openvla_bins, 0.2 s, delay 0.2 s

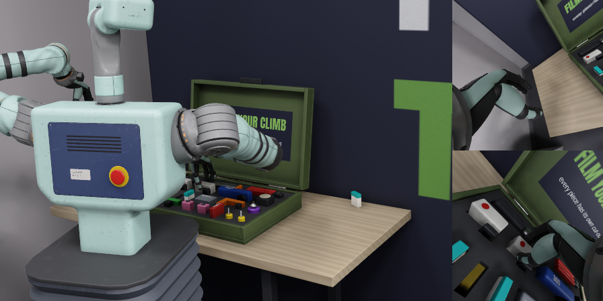R -69 102 2166, 8 96 28, 58 -27 77, 20, tips 12 24 104, 18 56 105, 3 57 105. L -424 -116 2119, 6 96 28, -33 29 -90, 44, tips 13 -11 105, 18 -68 106, 3 -68 106. Base. Camera 780, -6 -96 -29

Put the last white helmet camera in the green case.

128 128 128 128 128 128 86 128 123 129 128 132 129 128 131 129 128 128 128 128 128 128 141 128 128 128 128 128 128 128 128 128 128 128 128
